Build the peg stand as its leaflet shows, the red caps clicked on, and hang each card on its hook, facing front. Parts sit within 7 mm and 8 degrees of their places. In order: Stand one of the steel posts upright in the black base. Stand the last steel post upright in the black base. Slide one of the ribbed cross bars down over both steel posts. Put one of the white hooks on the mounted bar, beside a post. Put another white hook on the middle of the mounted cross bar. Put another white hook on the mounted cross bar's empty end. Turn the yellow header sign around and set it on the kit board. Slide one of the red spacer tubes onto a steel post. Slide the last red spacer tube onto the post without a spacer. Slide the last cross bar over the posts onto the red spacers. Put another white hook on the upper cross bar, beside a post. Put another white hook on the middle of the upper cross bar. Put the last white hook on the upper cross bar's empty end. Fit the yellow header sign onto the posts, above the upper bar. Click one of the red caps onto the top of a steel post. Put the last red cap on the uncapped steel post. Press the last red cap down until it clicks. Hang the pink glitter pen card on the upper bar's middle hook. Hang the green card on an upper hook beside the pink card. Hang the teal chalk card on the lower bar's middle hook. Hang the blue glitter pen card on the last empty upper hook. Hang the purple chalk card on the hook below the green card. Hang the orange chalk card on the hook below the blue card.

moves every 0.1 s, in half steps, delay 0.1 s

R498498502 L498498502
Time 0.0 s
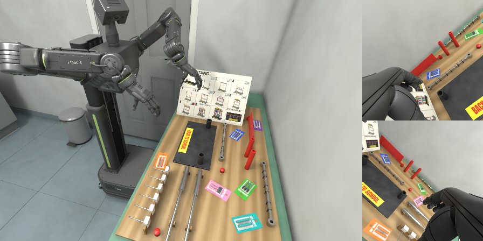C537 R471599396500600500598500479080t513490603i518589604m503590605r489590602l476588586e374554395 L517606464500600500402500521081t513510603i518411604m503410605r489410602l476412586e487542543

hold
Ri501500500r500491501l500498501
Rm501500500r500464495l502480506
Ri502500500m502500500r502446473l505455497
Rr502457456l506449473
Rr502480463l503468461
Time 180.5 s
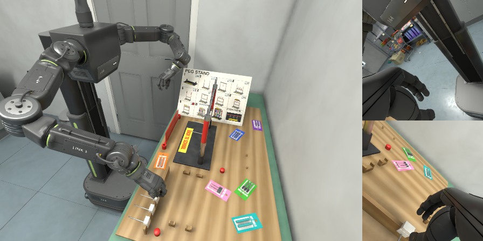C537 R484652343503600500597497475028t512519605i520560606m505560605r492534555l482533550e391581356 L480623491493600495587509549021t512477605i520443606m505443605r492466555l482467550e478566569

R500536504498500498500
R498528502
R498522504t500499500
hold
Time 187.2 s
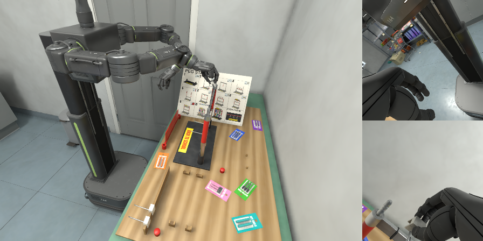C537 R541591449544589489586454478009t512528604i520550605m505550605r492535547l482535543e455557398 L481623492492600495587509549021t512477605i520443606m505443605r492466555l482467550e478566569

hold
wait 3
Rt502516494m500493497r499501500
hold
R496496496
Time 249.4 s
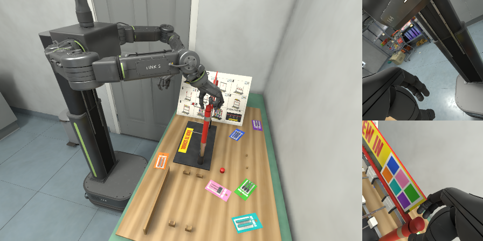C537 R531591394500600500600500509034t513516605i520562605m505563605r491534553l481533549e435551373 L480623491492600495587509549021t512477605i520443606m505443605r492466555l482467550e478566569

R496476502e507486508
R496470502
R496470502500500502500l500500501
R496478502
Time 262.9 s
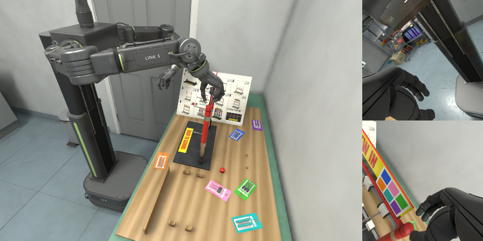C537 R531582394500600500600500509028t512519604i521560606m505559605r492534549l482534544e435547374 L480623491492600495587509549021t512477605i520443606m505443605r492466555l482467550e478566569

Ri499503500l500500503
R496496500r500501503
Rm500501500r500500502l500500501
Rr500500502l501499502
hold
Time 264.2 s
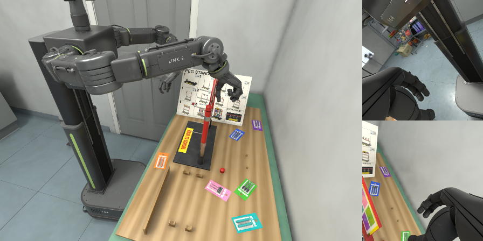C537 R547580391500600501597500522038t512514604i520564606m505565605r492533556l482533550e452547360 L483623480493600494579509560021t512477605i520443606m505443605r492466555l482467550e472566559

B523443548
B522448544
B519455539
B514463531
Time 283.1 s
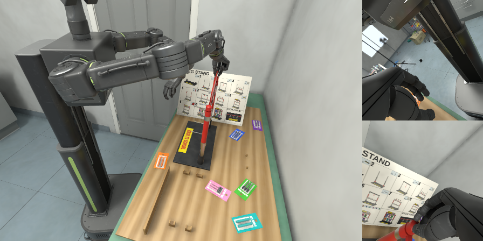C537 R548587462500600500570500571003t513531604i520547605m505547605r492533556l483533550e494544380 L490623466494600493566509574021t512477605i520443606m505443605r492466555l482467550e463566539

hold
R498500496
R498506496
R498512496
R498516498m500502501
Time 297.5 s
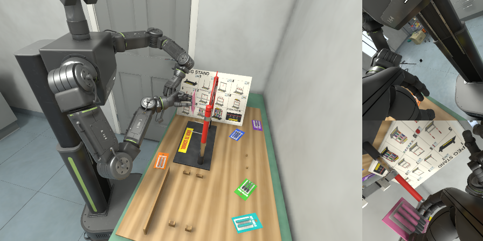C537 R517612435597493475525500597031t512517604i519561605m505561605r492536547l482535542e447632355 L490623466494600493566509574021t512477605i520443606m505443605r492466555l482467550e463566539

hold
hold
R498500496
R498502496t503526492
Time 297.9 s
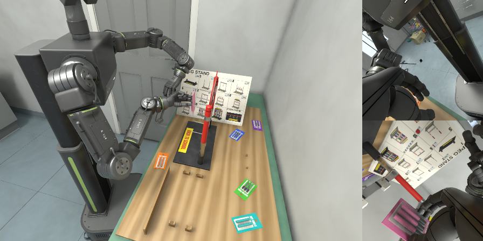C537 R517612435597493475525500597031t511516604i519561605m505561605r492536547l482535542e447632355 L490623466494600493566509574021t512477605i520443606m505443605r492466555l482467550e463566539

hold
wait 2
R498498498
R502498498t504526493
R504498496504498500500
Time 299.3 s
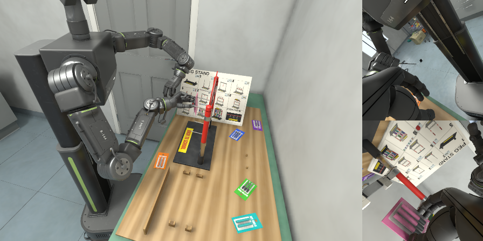C537 R521612433597495476524497597031t512516604i519561605m505561605r492536547l482535542e448631354 L490623466494600493566509574021t512477605i520443606m505443605r492466555l482467550e463566539

R510502495
R510502495
R512500495
R512500495
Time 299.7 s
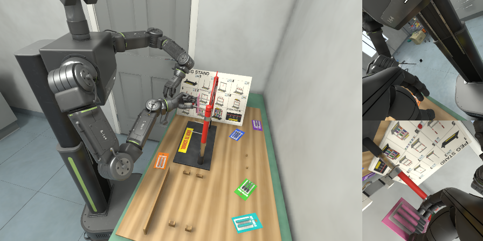C537 R523613433597494476524497597031t512516604i519561605m505561605r492536547l482535542e449631353 L490623466494600493566509574021t512477605i520443606m505443605r492466555l482467550e463566539

R512500495
R512502495
R510502495
R510502495
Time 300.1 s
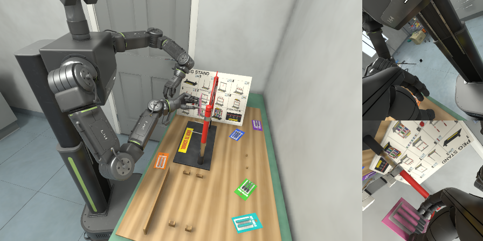C537 R526613432597495476524497597031t512516604i519561605m505561605r492536547l482535542e450630353 L490623466494600493566509574021t512477605i520443606m505443605r492466555l482467550e463566539

R508502497
R506502498
R502502498
hold
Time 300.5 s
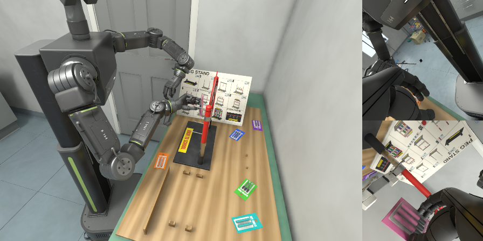C537 R527614432597494476524497597031t512516604i519561605m505561605r492536547l482535542e450630353 L490623466494600493566509574021t512477605i520443606m505443605r492466555l482467550e463566539

hold
hold
Rt503520495i499490498m500491498
Rt501507499i500497499m500497499
Rt500499500i500501500m500501500
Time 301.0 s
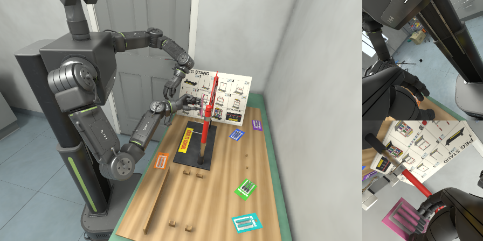C537 R527614432597494476524497597032t513516604i520561605m505561605r492536547l482535542e450630353 L490623466494600493566509574021t512477605i520443606m505443605r492466555l482467550e463566539

Rt499499500i500501500m500501500
Rt500499500i500502500m500502500
Rt500498500i500502500m500502500
Rt500495500i500505500m500505500r500499501l500500501
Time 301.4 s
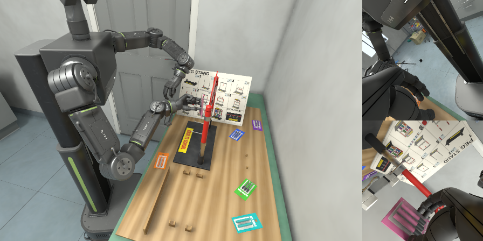C537 R527614432597494476524497597037t512514605i520563605m505563605r492536547l482535542e450630353 L490623466494600493566509574021t512477605i520443606m505443605r492466555l482467550e463566539

Rt500494500i500506500m500506500r500500503l500499503
Rt500496500i500504500m500504500r500498505l500498505
Rt500499500r500499503l500499503
R496498500t500499500i500502500m500502500r500498503
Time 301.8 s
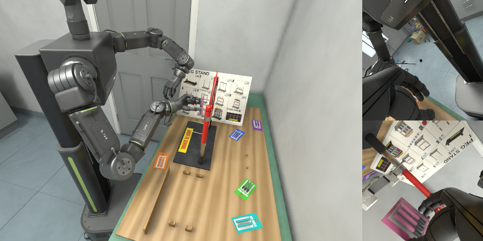C537 R527614432597494476524497597047t512509605i520569605m505569605r492535550l482534545e450630353 L490623466494600493566509574021t512477605i520443606m505443605r492466555l482467550e463566539

R484500503t500497500i500504500m500504500r500499503l500500501
R466500507
R442502508e476510500
R424502506502500500500r500500502l501500501e464514497
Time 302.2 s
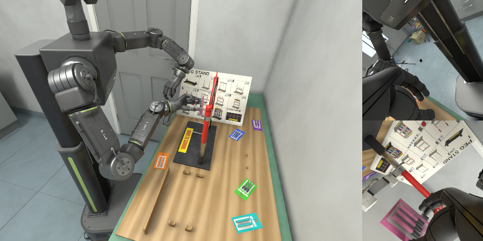C537 R524614432597495476524497597053t512506605i520572605m505572605r492534554l481533547e448631353 L490623466494600493566509574021t512477605i520443606m505443605r492466555l482467550e463566539

R420512478512506501500l501500501e440512480
R428522445524510504500l500500501e421510462
R446528422535514505500l500500501e414502450
R463530415541516507500l500500501e422496452
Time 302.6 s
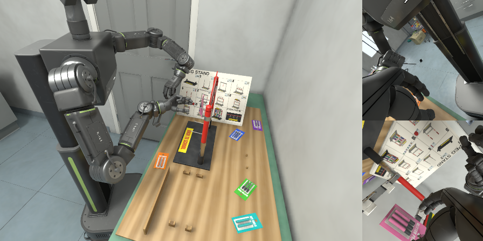C537 R512617428596498473527489596054t512506605i520573605m505573605r492533556l482533549e436632348 L490623466494600493566509574021t512477605i520443606m505443605r492466555l482467550e463566539

R477530415543518507500e433490457
R486530419545518507500l500500501e443488462
R494530422543518507500e453486465
R498530424543518509500
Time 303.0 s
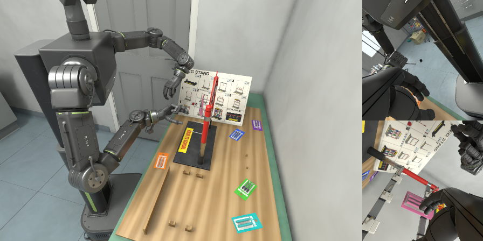C537 R508622414593511465537467587054t512506605i520573605m505573605r492533556l482533550e426630340 L490623466494600493566509574021t512477605i520443606m505443605r492466555l482467550e463566539

R504530423543518509500
R506528425543518509500
R510528425543516509500
R514528427543516511500
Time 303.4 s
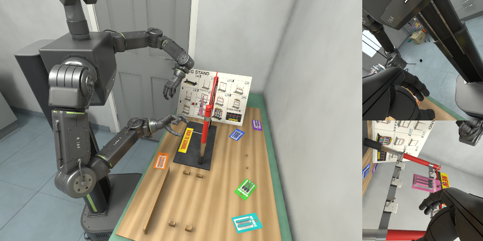C537 R509628401588525461547449573054t512506605i520573605m505573605r492533556l482533550e420627335 L490623466494600493566509574021t512477605i520443606m505443605r492466555l482467550e463566539

R519528428543516511500
R521526430543518513500
R525526432541518513500e496486480
R527526434541516513500
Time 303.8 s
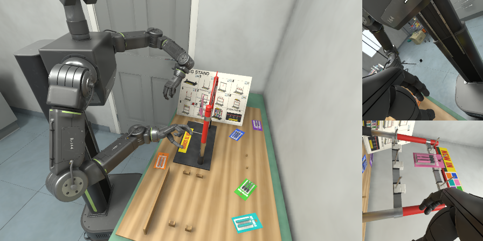C537 R512633389582541461557437553054t512506605i520573605m505573605r492533556l482533550e418625332 L490623466494600493566509574021t512477605i520443606m505443605r492466555l482467550e463566539

R531526435541516515500
R533526435541516515500
R537526437541516515500
R539526439539516515500
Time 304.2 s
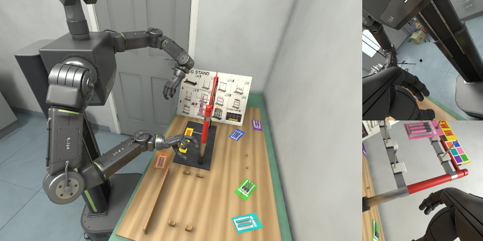C537 R518639378575557466566432531054t512506605i520573605m505573605r492533556l482533550e418623329 L490623466494600493566509574021t512477605i520443606m505443605r492466555l482467550e463566539

R544526441539518517500
R548524442539518517500
R552524444540518519500
R554524448538518519500e542494495
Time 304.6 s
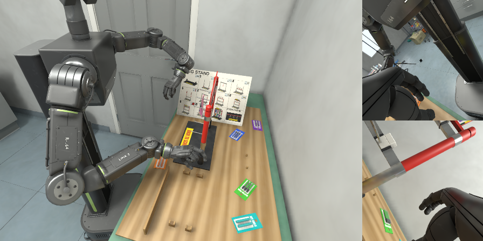C537 R526644368565571475575434508054t512506605i520573605m505573605r492533556l482533550e421622328 L490623466494600493566509574021t512477605i520443606m505443605r492466555l482467550e463566539

R558522451538518519500
R563522455538520519500
R567522459536520521500
R571522462536522521500
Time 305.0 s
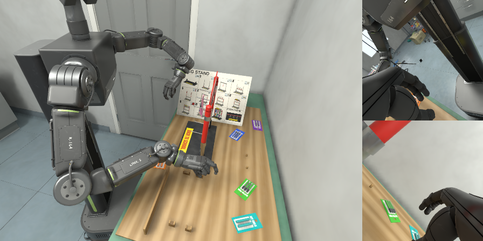C537 R536649360554583486582444485054t512506605i520573605m505573605r492533556l482533550e430622329 L490623466494600493566509574021t512477605i520443606m505443605r492466555l482467550e463566539

R574520468534522521500
R578520474532524524500
R581520482532524524500
R585518489530526524500
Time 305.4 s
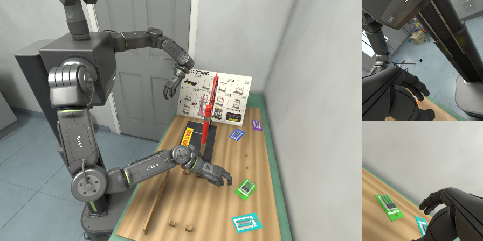C537 R549653354541591497585461464054t512506605i520573605m505573605r492533556l482533550e443622334 L490623466494600493566509574021t512477605i520443606m505443605r492466555l482467550e463566539

R586518497528526522500e603490558
R587516507528528522500e607482568
R583516516526530522500
R578516522524530520500
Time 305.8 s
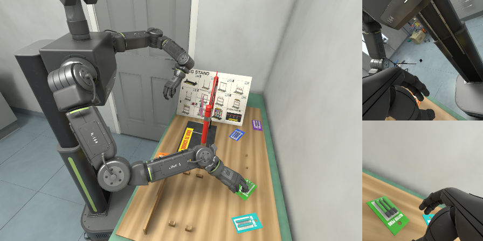C537 R563657354529595508582480446054t512506605i520573605m505573605r492533556l482533550e460620345 L490623466494600493566509574021t512477605i520443606m505443605r492466555l482467550e463566539

R564516525519528519500
R548514522517524515500
R529512518511520511500
R515510511509514507500
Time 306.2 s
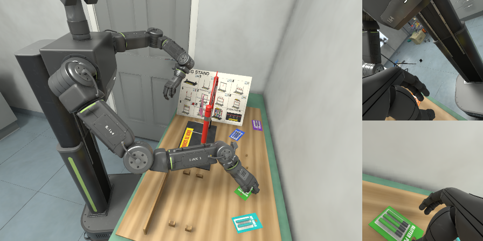C537 R574660358520596517573497432054t512506605i520573605m505573605r492533556l482533550e473614356 L490623466494600493566509574021t512477605i520443606m505443605r492466555l482467550e463566539

R504506506
R500502504502504502500
hold
hold
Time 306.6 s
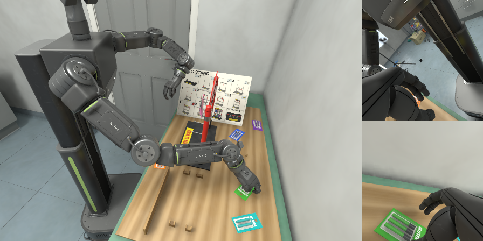C537 R576662359519596519570500428054t512506605i520573605m505573605r492533556l482533550e475613359 L490623466494600493566509574021t512477605i520443606m505443605r492466555l482467550e463566539

hold
hold
hold
R496498500
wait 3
R498512502
R500526506498500498500t501507500i500496500m500496500r500500499
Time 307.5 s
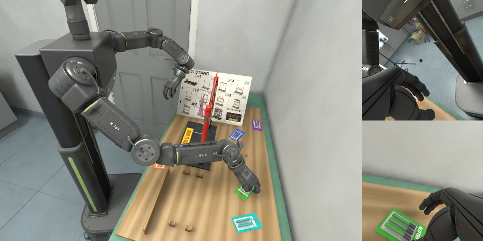C537 R576662360518597518569500428054t512506605i520573605m505573605r492533556l482533550e475613359 L490623466494600493566509574021t512477605i520443606m505443605r492466555l482467550e463566539

R503536508t500501500i500498500m500498500
R505534508t501505500i500497500m500497500
R502528506t500499500i501500500m500499500
R502520504i501500500
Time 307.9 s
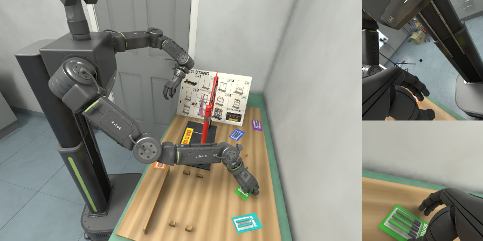C537 R577668361519597518569499428048t513509605i520570605m505570605r492533555l482533550e477613362 L490623466494600493566509574021t512477605i520443606m505443605r492466555l482467550e463566539

Rt500499500i500501500r500500501
Rm500501500
Ri499500500
Rt500502500i500497500m500497500
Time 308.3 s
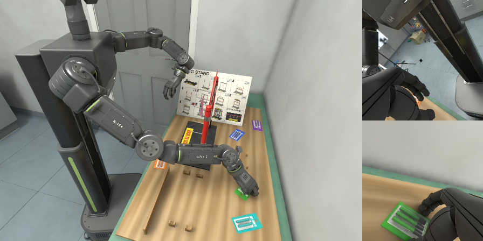C537 R577670361519597517569499428049t513509605i520570605m505570605r492533556l482533550e478612363 L490623466494600493566509574021t512477605i520443606m505443605r492466555l482467550e463566539

R496498500t500504500i500495500m500495500
Rt500504500i500495500m500495500
Rt500504500i500495500m500495500
Rt500504500i500495500m500495500
Rt500499500i500495500m500499500
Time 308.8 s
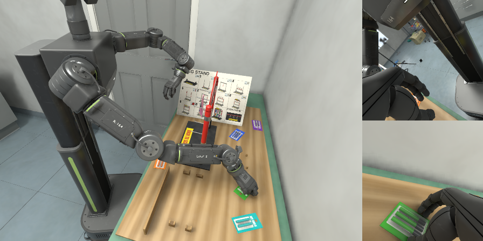C537 R577670361519597517569499428040t513512605i520565605m505565606r492533556l482533550e478612363 L490623466494600493566509574021t512477605i520443606m505443605r492466555l482467550e463566539

Rt500499500i500495500
Ri500495500
Rt500502500i500499500m500499500
Rt501512498i499496499m500494498r500500499l501500499
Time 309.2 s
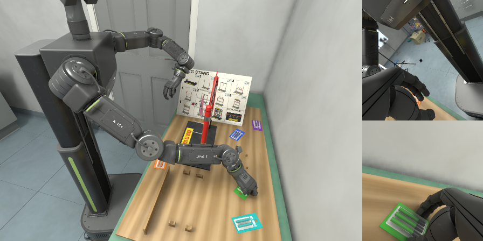C537 R577670361519597517569499428038t513511605i520560606m505564606r492533556l482533550e478612363 L490623466494600493566509574021t512477605i520443606m505443605r492466555l482467550e463566539

Rt501522496i499492498m500490497r500500497l501500498
Rt502527493i499488497m500487496
Rl500500498
Rt502526493i499487496m499484495r500500498l500500498
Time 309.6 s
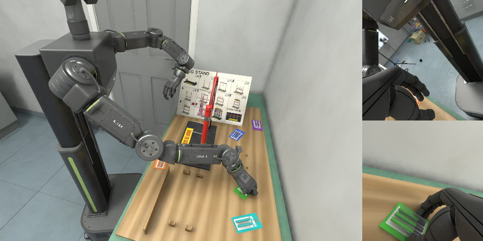C537 R577670361519597517569499428035t513514604i520559605m506564606r492533553l483533548e478612363 L490623466494600493566509574021t512477605i520443606m505443605r492466555l482467550e463566539

Rr500500498
Rr500500498l500500498
hold
Rr500500498l500501498
hold
R498490498r500500498l500501498
R498476498
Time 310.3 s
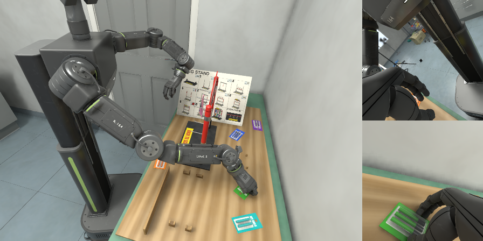C537 R577670361519597517569499428034t513514604i520558605m505564606r492533550l482534544e478612363 L490623466494600493566509574021t512477605i520443606m505443605r492466555l482467550e463566539

R494454496496496500500
R485434493488488499500t501526493r500501499l500501499
R471426484480478498500
R458426475474472498500
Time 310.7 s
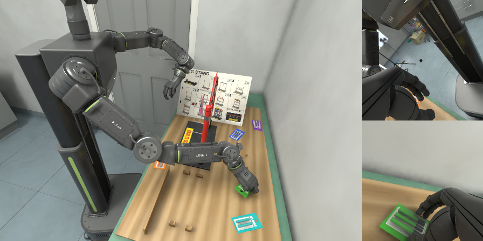C537 R576664361519597515571497430034t513514604i521558605m505564606r492533548l482535543e476613360 L490623466494600493566509574021t512477605i520443606m505443605r492466555l482467550e463566539

R445436468470468498500
R439444465468466496500r499501499e446506418
R437452465468466496500t501515495i499491498m500491498
R435458467468466496500i499494500m500495500
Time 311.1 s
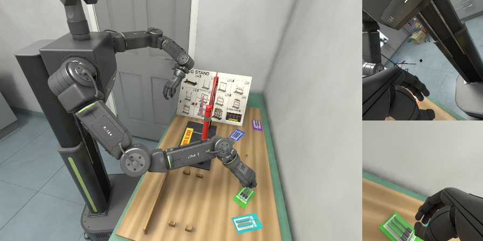C537 R567651354520598500583483447000t514538598i519547602m505549601r492535547l482535543e464616344 L490623466494600493566509574021t512477605i520443606m505443605r492466555l482467550e463566539

R444468474474472498500t499488506i501505503m501504504r500499508l501497507
R465480485484482499500t499490506i501502503m501502504
Rt499493505i501500502m500501503
R496498498498496500500t500501502m500497501
